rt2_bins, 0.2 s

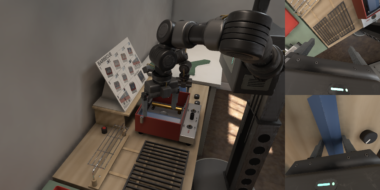R 306 -293 14, 0 0 -100, -100 6 0, 58. L 450 388 359, 0 0 -100, -87 -50 0, 110. Base. Camera 446 1085 859, 8 -84 -53, -99 -11 2

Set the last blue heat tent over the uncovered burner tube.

0 128 128 128 128 128 128 155 128 128 128 128 128 128 0 128 128 128
